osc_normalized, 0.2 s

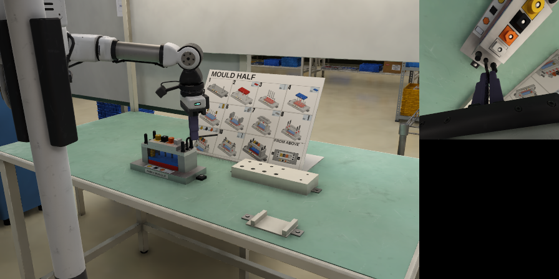R 683 -95 122, 5 1 -100, 75 66 4, 4. Base. Camera -283 -599 452, 86 41 -30, 42 -91 -2

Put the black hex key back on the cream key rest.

[0.000, 0.000, 0.000, 0.000, 0.000, 0.000, 0.93, 0.000, 0.000, 0.000]
